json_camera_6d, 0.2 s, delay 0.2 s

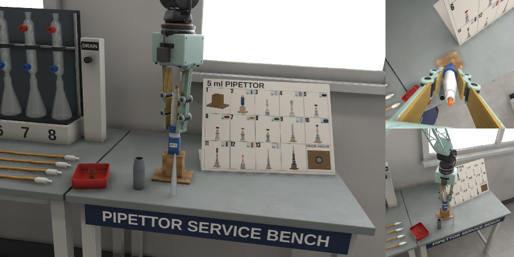R -50 -18 964, -5 96 28, 75 22 -63, 36. Base. Camera 430, 5 -96 -29
{"arm": {"position": [-0.050, -0.018, 0.964], "rotation": [0.664, -0.182, 0.725, 0.746, 0.223, -0.628], "gripper": 0.036}, "base": [0.000, 0.000, 0.000]}

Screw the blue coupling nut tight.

{"arm": {"position": [-0.050, -0.018, 0.964], "rotation": [0.666, -0.182, 0.724, 0.745, 0.223, -0.629], "gripper": 0.048}, "base": [0.000, 0.000, 0.000]}
